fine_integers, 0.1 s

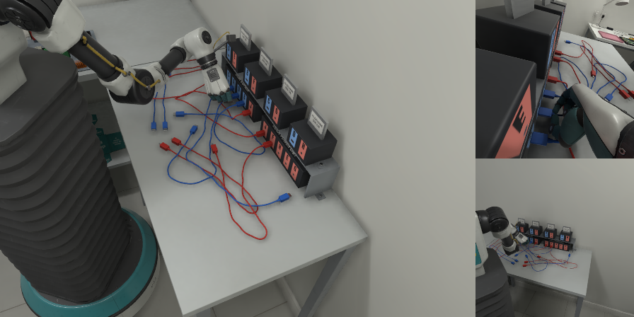R 411 -484 16, 25 -31 -92, -88 -48 -7, 0, tips 15 37 107, 19 52 108, 7 45 63, -10 43 57, -22 42 51. Base. Camera -555 -718 825, 65 13 -75, 25 -97 6
41142,-48405,1568,25231,-15221,5680,0,1545,3713,10677,1904,5206,10789,659,4506,6294,-980,4273,5662,-2195,4171,5109,0,0,0

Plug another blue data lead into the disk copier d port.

41138,-48443,1574,25234,-15230,5708,328,1745,3113,10677,1804,6306,10789,659,4205,7094,-980,4073,6462,-2095,3871,5709,-5,3,0
